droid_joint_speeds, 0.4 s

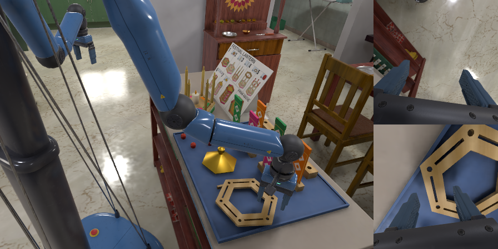R joints 70 15 68 0 -82 -73, 233 -628 867, 0 0 -100, -6 100 0, 64. L joints 27 17 96 0 -114 -27, 482 418 1044, 0 0 -100, 0 100 0, 94. Torso joints 845. Base. Camera -376 -631 1535, 72 38 -57, 49 -87 3

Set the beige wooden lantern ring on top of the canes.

[0.00, 0.09, -0.40, 0.00, 0.30, -0.02, 0.32, 0.00, 0.00, 0.00, 0.00, 0.00, 0.00, 0.00, 0.000, 0.000, 0.000, 0.000]
